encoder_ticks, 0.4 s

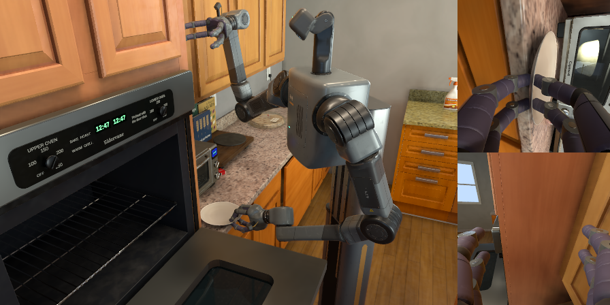R joints 22 52 49 124 -76 88 -99, 420 -315 816, 78 61 -16, 63 -77 9, 151, tips 22 -87 176, 22 87 176, -22 87 176, -22 -87 176. L joints -25 10 -48 87 -131 -8 -59, 309 -242 16, 64 -67 -39, 27 -28 92, 0, tips 22 5 174, 22 -11 175, -22 -11 174, -22 5 174. Torso joints 919. Camera 574 1078 956, -17 -90 -41, -98 20 -4
2302,2644,2603,3461,1181,3055,919,151,22,-87,176,22,87,176,-22,87,176,-22,-87,176,1767,2165,1500,3033,554,1957,1379,0,22,5,174,22,-11,175,-22,-11,174,-22,5,174,919

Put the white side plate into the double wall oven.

2302,2644,2603,3462,1181,3055,920,151,22,-87,176,22,87,176,-22,87,176,-22,-87,176,1755,2191,1490,3071,556,1943,1380,0,22,-16,161,22,27,152,-22,24,154,-22,-30,151,919
